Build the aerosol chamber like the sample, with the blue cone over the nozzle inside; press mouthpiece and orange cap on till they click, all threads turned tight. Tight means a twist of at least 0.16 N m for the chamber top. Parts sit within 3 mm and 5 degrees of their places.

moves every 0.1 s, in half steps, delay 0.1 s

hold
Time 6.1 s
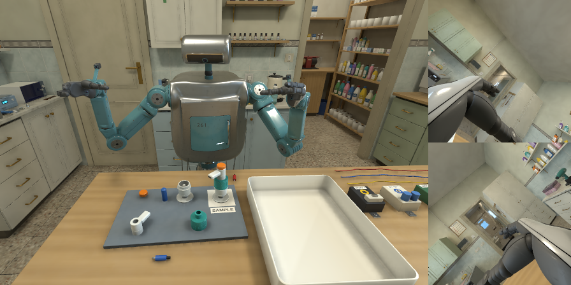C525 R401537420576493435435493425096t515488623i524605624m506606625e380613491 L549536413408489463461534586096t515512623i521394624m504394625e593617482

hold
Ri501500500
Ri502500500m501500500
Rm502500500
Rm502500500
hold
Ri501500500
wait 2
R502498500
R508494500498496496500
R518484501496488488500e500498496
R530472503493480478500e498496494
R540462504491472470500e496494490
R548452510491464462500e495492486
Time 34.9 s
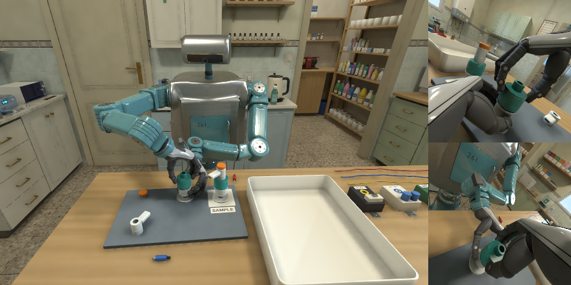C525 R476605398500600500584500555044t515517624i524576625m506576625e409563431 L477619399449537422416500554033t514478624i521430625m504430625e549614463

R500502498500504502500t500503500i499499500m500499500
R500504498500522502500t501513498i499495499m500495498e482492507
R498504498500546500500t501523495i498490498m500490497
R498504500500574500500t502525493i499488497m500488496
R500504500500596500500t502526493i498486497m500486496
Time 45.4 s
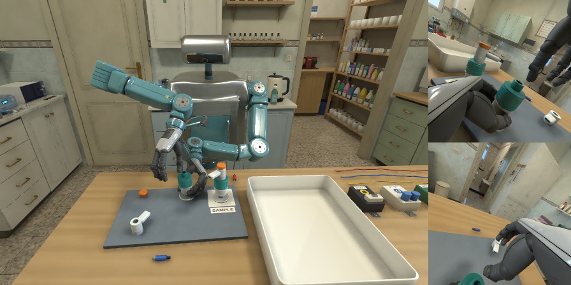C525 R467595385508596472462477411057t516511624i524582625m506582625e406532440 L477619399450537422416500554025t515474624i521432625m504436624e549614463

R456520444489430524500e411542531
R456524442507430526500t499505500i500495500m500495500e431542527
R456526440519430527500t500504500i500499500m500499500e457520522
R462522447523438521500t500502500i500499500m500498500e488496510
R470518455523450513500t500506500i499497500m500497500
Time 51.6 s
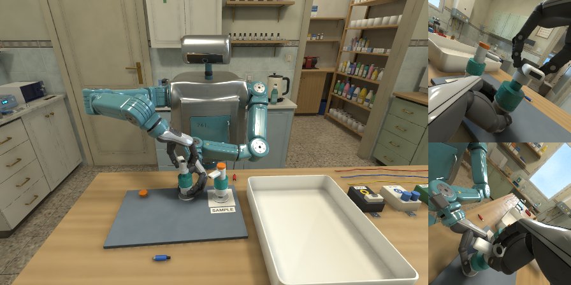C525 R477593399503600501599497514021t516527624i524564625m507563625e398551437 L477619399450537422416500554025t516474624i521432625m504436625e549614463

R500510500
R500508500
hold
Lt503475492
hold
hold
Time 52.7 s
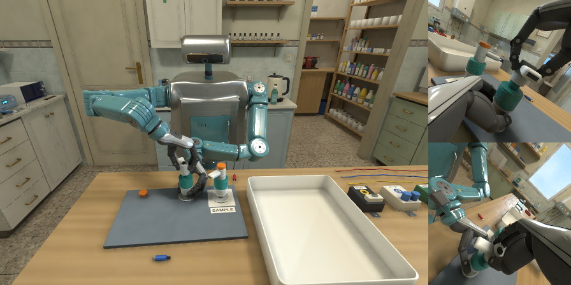C525 R478595399504600501599496513020t516528624i525563625m507563625e398553437 L477620399450537422416500554025t515474624i520432625m504436626e549614463

R500530500e502506498
R498528502
R496532502
hold
hold
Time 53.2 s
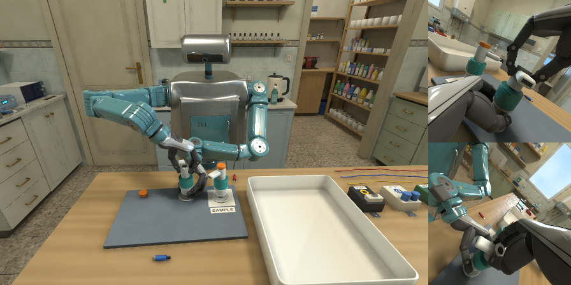C525 R478599399504600501599496513019t516529624i525563625m506563625e398553437 L477620399449537422416500554025t515474624i520432625m504436626e549614463

hold
R496516498t504533486i497483494m499483492
R496508498t503532487i497484495m499484493
R498504498t503530488i497485495
R498500500t503529489m501485494
R498498502i497486495
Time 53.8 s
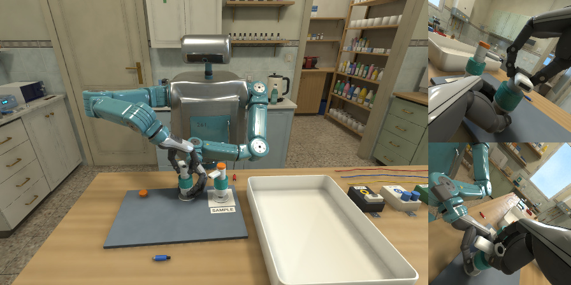C525 R478598399503600501599497514020t515528624i525563625m505563625e398553437 L477620398449537422416500554025t515474624i520432625m504436626e549614463

R500498500t503528489m500486494
R500500500
hold
Rt502528490
hold
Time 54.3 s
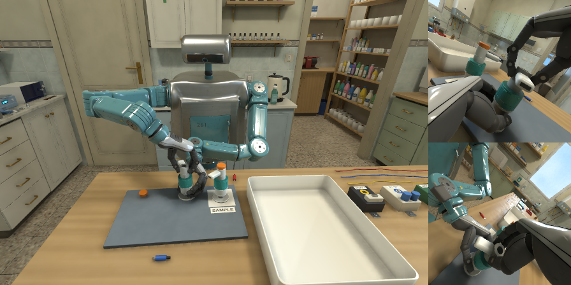C525 R477598399503600501599497514020t515528624i524564625m505563625e398553437 L477619399449537422416500555025t515474624i520432625m504436625e549614463

hold
Rt501515496i499493498m500493497 Lt502475492
R500500500t501500500i500501500m500500501
Rt500499500m500501500
Ri500502500m500502500
Rt500499500i500502500m500502500
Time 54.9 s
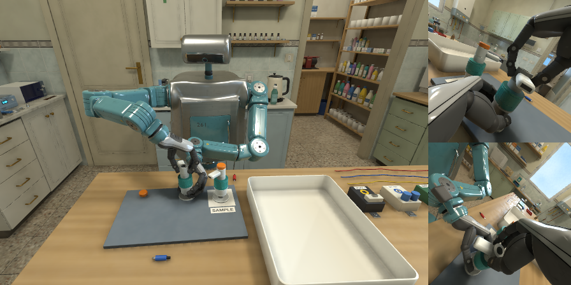C525 R477598399503600501599497514024t515525624i524565625m505564625e398553437 L477619399450537422416500554025t514474624i520432625m504436625e549614463

Rt500498499i500503500m500503500
Rt500493499i500508500m500509500
Rt500493500m501508500
Rt500496500m501506500
Rt500499501
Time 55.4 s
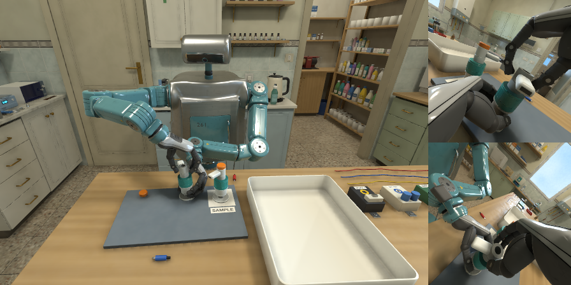C525 R477598399503600501599497514039t515519624i524573625m506573625e398553437 L477619399450537422416500554025t514474624i520432625m504436625e549614463

Ri499501500
hold
hold
hold
R500494500 L500502500500500502500
R500484500
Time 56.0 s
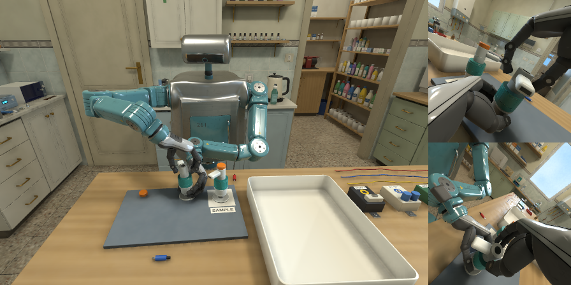C525 R477597399503600501599497514040t515519625i523574625m506574625e398552437 L477619399449537422416500554025t514474624i520432625m504436625e549614463

R500468500t500499500i500501500m500501500 L502504500t505475492
R500454500 L500504500498500502500
R482450501492500498500 L500504502
R448456504478500493500e443488538 L500504502
R414472507466500491500e412496563
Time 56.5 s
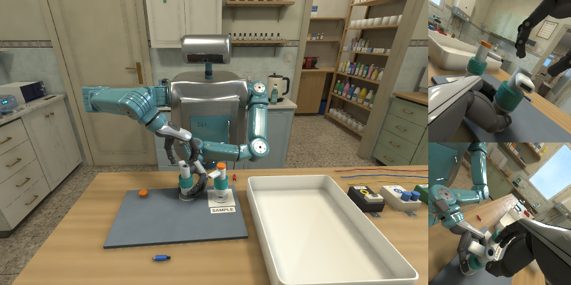C525 R473587399505600494599496514042t515518625i524575625m506575625e393549441 L478620399449536422416499554025t516474624i520432625m504436625e550615464

R396492508458500494500 L498502500500500500500
R394510506464500499500
R394526504482500505500
R406546500504500508500
R426568495526502509500
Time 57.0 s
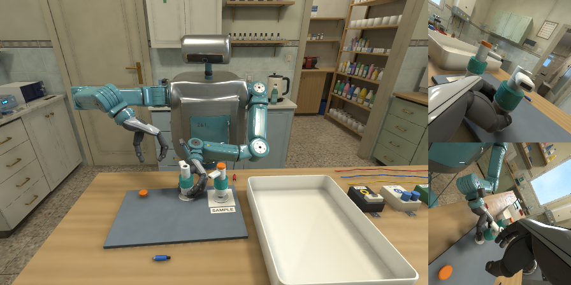C525 R446590400505596473599499514042t515518625i523575625m506575625e374555459 L477620399449535422416499554025t516474624i520432625m504436625e550615464

R454588492538500509500e515514477
R480598491540500506500 Lt502476492i500521492
R496588494530500505500
R500566498516500503500
R500542500
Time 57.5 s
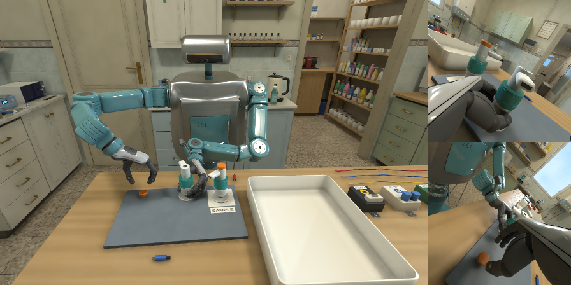C525 R440612399500600500599499514042t515518625i523575625m506575625e379560452 L477620399449536422416499554025t516474624i522433625m504437625e549615464

R500522500
R502510500
hold
hold
hold
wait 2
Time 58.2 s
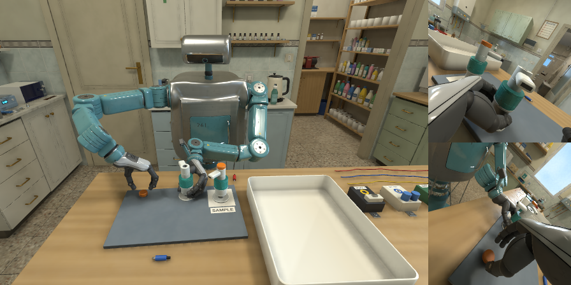C525 R440615400500600500599500514042t515518625i524575625m506575625e379561452 L477620399449536422416499554025t516474624i522433625m504437625e549615464

R500512500 Lt501475492
R498524500t500504500i500498500m500497500
R498530500t500506500i500496500m500495500
R500528500t500506500i500496500m500495500
Rt500506500i500496500m500495500
R500506500t500505500i500496500m500495500
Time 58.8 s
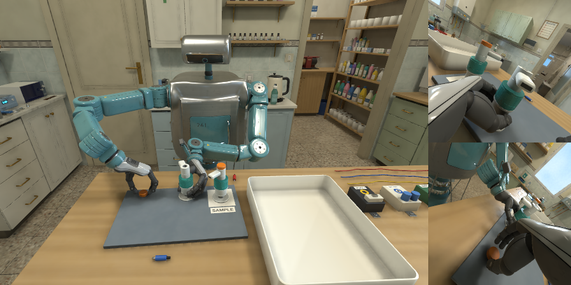C525 R440621400500600500599500514032t515524625i523571625m506570625e379563452 L477620399449536422416499554025t516474624i522433625m504437625e549615464

Rt500505500i500496500m500495500
Rt500505500i500496500m500495500
Rt500500499i500496500m501500500
Ri500495500m500501499
Rt500508498i500499499m500496498
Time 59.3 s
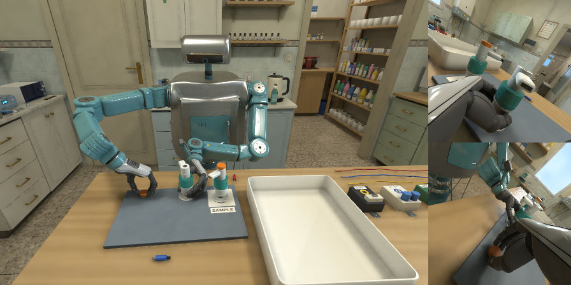C525 R440621400500600500599500514025t515526625i524566625m507567626e379563452 L477620399449536422416499554025t516474624i522433625m504437625e549615464

Rt501515497i500497499m499493498
Rt501512498i500498499m500495499
R500488500t501512497i499495499m500493498
R500466500
R500438502490500500500e489470514
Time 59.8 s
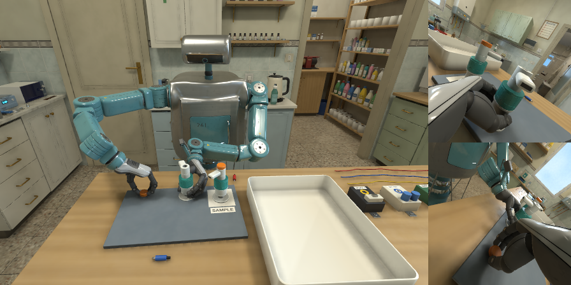C525 R440620400500600500599500514023t516529624i524567625m507566625e379563452 L477620399449536422416499554025t516474624i522433625m504437625e549615464

R500416504478500499500
R500402506466500497500
R504398506460500498500
R518400505464500497500
R542408504476500495500
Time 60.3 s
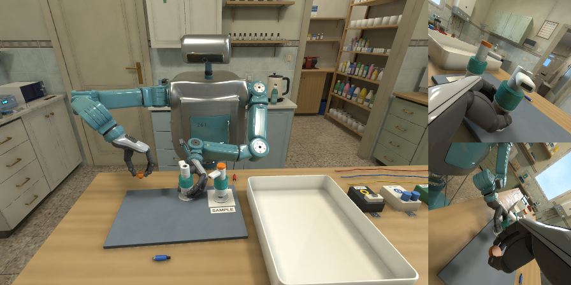C525 R441596400501597475599502514022t516529624i524567625m507566625e373555461 L477620399449535422416499554024t516474624i522433625m504437625e549614464

R566424501492500492500e521468475
R586444499510498494500 Lt500476492
R598462496526498497500
R606478494538500503500
R604496494538500507500e597474424
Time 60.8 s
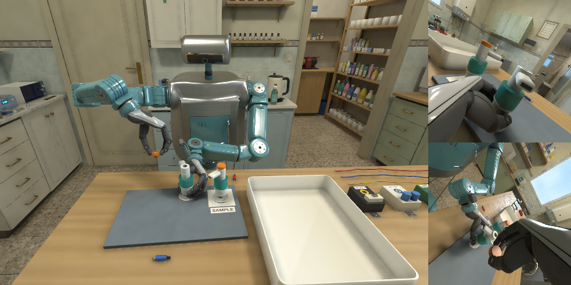C525 R461580400505598480599498514022t516529624i524567625m507566625e386547447 L477620399449535422416499554024t516474624i522433625m504437625e549615464

R598514496532500509500e594480438
R570528499520500505500t501513497i499494498m500492497
R534536499508500502500t501514496i499493498m499491497
R506532498t501515496
R498522500
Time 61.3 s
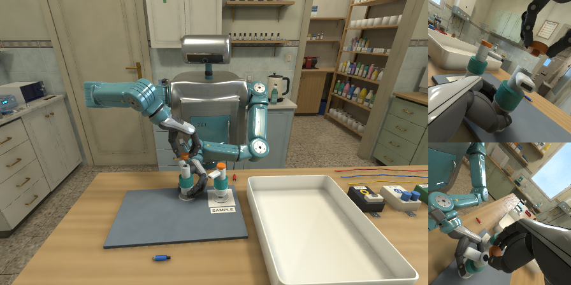C525 R479585400500600500599500514022t516529624i524566625m506566625e400547437 L477620399449535422416499554024t516474624i522433625m504437625e549615464

R498512500
hold
hold
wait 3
R498504500502500498500
R494506498504500494500
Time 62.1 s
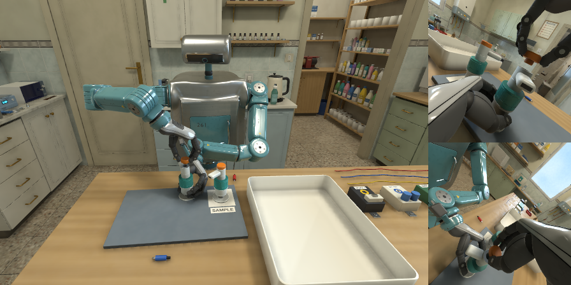C525 R478588400500600500599500514022t516529624i524566625m506566625e400548437 L477620399449535422416499554024t516474624i522433625m504437625e549615464

R494510498
R498512500
R500512500
R500512500
R500512500
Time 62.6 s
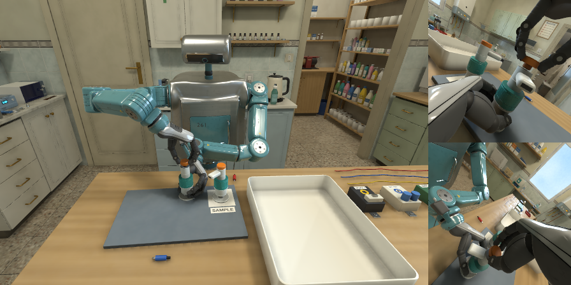C525 R478590400503600501599497514022t516529624i524566625m506566625e398550438 L477620399449535422416499554024t516474624i522433625m504437625e549615464

R500512500
hold
hold
R500508500t501520494i499491498m500489496
R500514500t503531488i498485496m500484493
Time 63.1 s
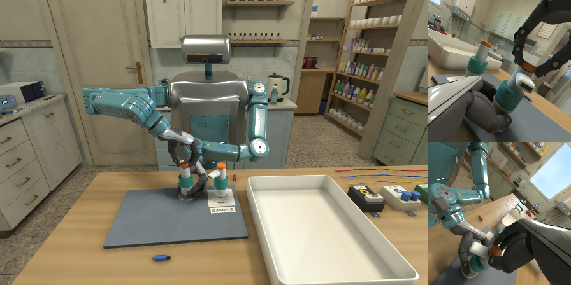C525 R478592400503600501599497514022t516529624i524566625m506566625e398551438 L477620399449535422416499554024t516474624i522433625m504437625e549615464

R500518500t504537484i498482494m500481491
R498524500m499480491
R498528500t503537483
R498532500t504537482m499482492
R498532498502500502500
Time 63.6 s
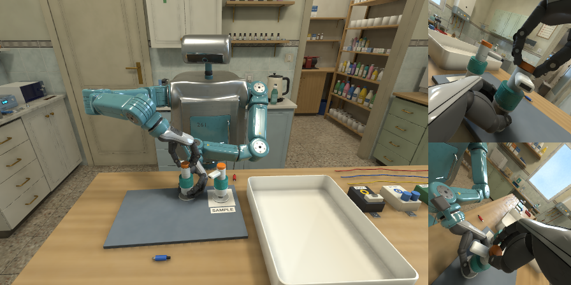C525 R478593400504600500599496514020t515530624i525565625m505565624e398552438 L477620399449535422416499554024t516474624i522433625m504437625e549615464

hold
hold
R498520500t504535485i496484495m500482493
R498512500t503533486i496485495m500483494
R500508498t503532487i497486495m499484494e502494500
R500502500t503531488
